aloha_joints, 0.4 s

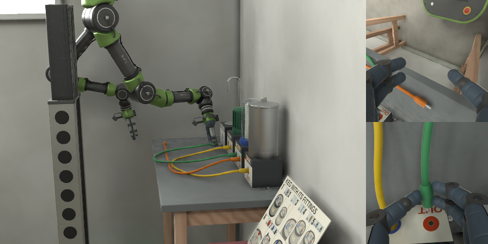R joints -29 24 64 -40 -99 -60, 579 -35 918, 18 0 -98, 0 100 0, 12, tips 0 -15 144, 12 14 146, -12 13 146. L joints 4 -51 128 -14 -68 -80, 191 190 916, 24 -44 -86, -4 88 -46, 59, tips 0 38 145, 12 -37 147, -12 -38 146. Torso joints 777. Base. Camera 250 -2349 1519, 8 98 -21, 100 -8 -2
[0.074, -0.884, 2.239, -0.238, -1.185, -1.404, 0.46, 0.000, 0.038, 0.145, 0.012, -0.037, 0.147, -0.012, -0.038, 0.146, -0.510, 0.412, 1.115, -0.692, -1.730, -1.040, 0.09, 0.000, -0.015, 0.144, 0.012, 0.014, 0.146, -0.012, 0.013, 0.146, 0.777, 0.000, 0.000, 0.000]

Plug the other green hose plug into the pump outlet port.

[0.075, -0.884, 2.239, -0.237, -1.186, -1.406, 0.47, 0.000, 0.038, 0.145, 0.012, -0.038, 0.147, -0.012, -0.038, 0.146, -0.488, 0.475, 1.017, -0.695, -1.664, -1.037, 0.00, 0.000, 0.003, 0.137, 0.012, -0.003, 0.138, -0.012, -0.003, 0.139, 0.778, 0.000, 0.000, 0.000]
